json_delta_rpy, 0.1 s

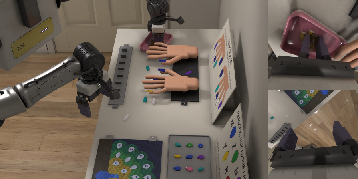R 505 -141 275, 0 0 -100, 0 -100 0, 94. L 302 514 25, 0 0 -100, 50 -87 0, 19. Base. Camera 1234 -853 1232, -46 58 -67, 81 58 -6

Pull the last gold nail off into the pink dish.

{"left": {"position": {"x": 0.7, "y": -0.4, "z": 1.7}, "grip": 0.30}}
